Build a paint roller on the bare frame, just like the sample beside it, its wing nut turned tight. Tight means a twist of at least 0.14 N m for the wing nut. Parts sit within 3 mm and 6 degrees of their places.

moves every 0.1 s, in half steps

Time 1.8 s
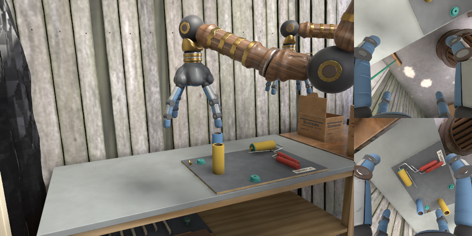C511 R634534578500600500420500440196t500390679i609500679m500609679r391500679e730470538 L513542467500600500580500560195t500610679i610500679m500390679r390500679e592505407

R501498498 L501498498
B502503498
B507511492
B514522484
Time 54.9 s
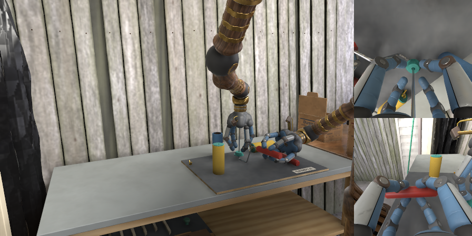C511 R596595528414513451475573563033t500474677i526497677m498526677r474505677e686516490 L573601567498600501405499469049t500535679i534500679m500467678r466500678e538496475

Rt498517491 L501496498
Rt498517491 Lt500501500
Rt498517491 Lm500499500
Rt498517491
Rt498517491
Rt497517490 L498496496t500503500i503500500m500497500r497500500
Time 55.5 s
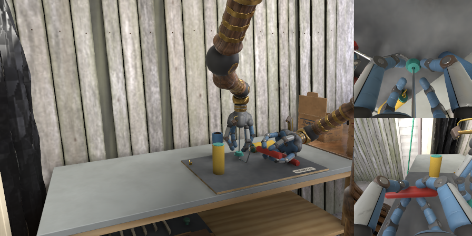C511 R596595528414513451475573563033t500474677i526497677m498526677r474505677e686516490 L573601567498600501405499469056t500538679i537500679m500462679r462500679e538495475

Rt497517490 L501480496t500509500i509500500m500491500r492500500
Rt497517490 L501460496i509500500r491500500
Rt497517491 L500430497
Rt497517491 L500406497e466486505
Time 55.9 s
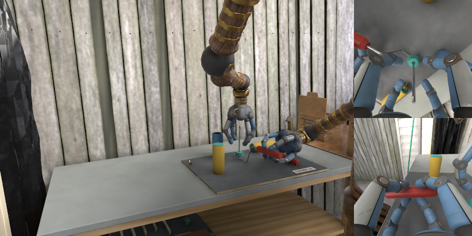C511 R596595528414513451475573563033t500474677i526497677m498526677r474505677e686516490 L574592567498600501405499469072t500546679i546500679m500454679r454500679e534496473

Rt497517491 L501394498
Rt497517491 L499392494
Rt497517490 L492396484497508500500
Rt497517490 L480406473497516500500
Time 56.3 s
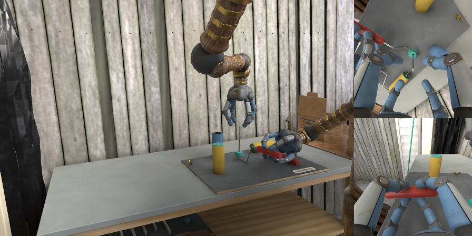C511 R596595528414513451475573563033t500474677i526497677m498526677r474505677e686516490 L573567565498600501404498473073t500546679i547500679m500454679r453500679e525494472

Rt497517490 L461442449498526499500e444504471
Rt497517491 L442478427497534498500
Rt497517491 L433496416497538498500
Rt497517491 L434500414498538499500
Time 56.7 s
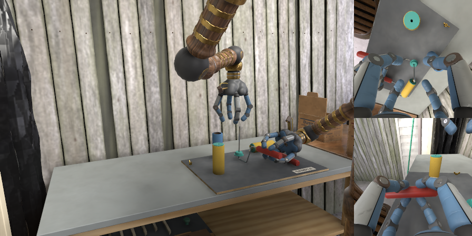C511 R596595528414513451475574563033t500474677i526497677m498526677r474505677e687516490 L560561550499600502400500498073t500546679i547500679m500454679r453500679e512498460

Rt497517491 L435502417497538500500
Rt497518490 L438506419496538499500
Rt497518490 L443522428496538499500e452506437
Rt497518490 L454538441497536500500
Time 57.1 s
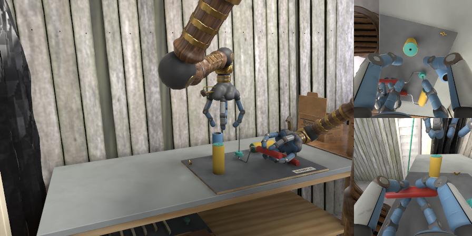C511 R596595528414513451475574563033t500474677i526497677m498526677r474505677e687516490 L548565534500600501404500527073t500546679i547500679m500454679r453500679e500502442

Rt497517491 L470540460497528500500
Rt497517491 L485534477497518500500
Rt497518490 L494518491
Rt497518490
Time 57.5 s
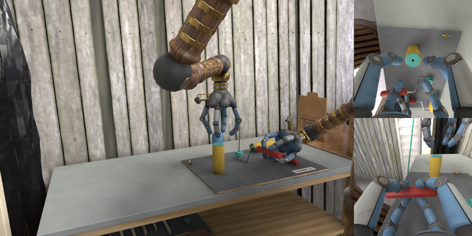C511 R596595528414513451475574563033t500474677i526497677m498526677r474505677e687516490 L545571530500600500407500538073t500546679i547500679m500454679r453500679e497503437

Rt497518490 L500498497500500500500
Rt497517491
Rt497517491 L500500497t500497500i497500500m500502500r502500500
Rt497517491 L495508496t500495500i495500500m500505500r504500500
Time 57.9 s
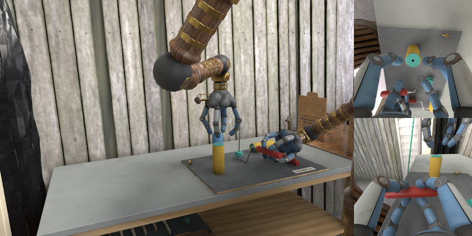C511 R596595528414513451475574563033t500474677i526497677m498526677r474505677e687516490 L544571530500600500407500538071t500545679i545500679m500454679r454500679e497503437

Rt497518490 L491522496t500495500r504500500
Rt497518490 L488544493i496500500m500504500r504500500
Rt497518490 L486560492r502500500
Rt497517491 L492568494t500495498i493500498m500507498r507500498
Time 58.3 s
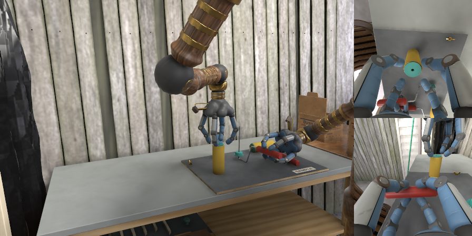C511 R596595528414513451475574563033t500474677i526497677m498526677r474505677e687516490 L542580529500600500407500538063t500541679i541500679m500459679r458500679e498505434

Rt497517491 L498568496t500499500i499500500m500501500r501500500
Rt497518491 L500552497t500496499i494500498m500505498r505500498
Rt497518490 L500530497t500502501i502500501m500498501r499500501
Rt497518490 L501512498
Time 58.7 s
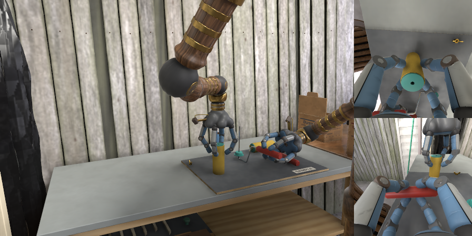C511 R596595528414513451475574563033t500474677i526497677m498526677r474505677e687516490 L542592529500600500407500538057t500539678i538500678m500462678r461500678e501507433

Rt497517490
Rt497517490
Rt497517490 Lt500498500i498500500m500502500r502500500
Rt497517491 Lt500495500i495500500m500504500r504500500
Rt497517491 Lm500505500r504500500
